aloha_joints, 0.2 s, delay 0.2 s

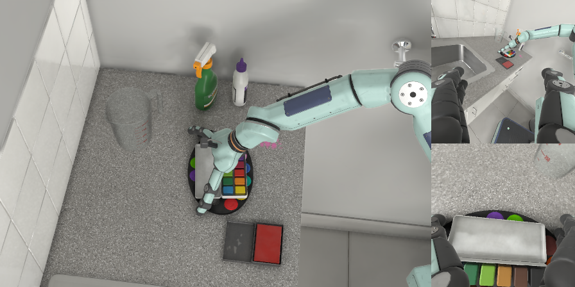R joints 54 30 29 92 -48 24 85, 673 -610 918, 57 -11 -81, -14 -99 4, 152, tips 0 -118 158, 15 117 161, -15 116 161. L joints -3 3 -5 122 43 67 -22, 498 64 1181, 25 -91 -35, -85 -37 37, 152, tips 0 92 177, 15 -91 178, -15 -91 178. Torso joints 457. Camera 797 239 2419, -11 -52 -85, -98 19 1
[-0.049, 0.044, -0.086, 2.130, 0.758, 1.175, -0.379, 1.00, 0.000, 0.092, 0.177, 0.015, -0.091, 0.178, -0.015, -0.091, 0.178, 0.949, 0.527, 0.507, 1.611, -0.841, 0.419, 1.478, 1.00, 0.000, -0.118, 0.158, 0.015, 0.117, 0.161, -0.015, 0.116, 0.161, 0.457]

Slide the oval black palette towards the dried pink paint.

[-0.050, 0.043, -0.085, 2.131, 0.759, 1.172, -0.377, 1.00, 0.000, 0.092, 0.177, 0.015, -0.091, 0.178, -0.015, -0.091, 0.178, 0.996, 0.433, 0.484, 1.752, -0.802, 0.352, 1.515, 1.00, 0.000, -0.116, 0.159, 0.015, 0.117, 0.161, -0.015, 0.119, 0.159, 0.457]
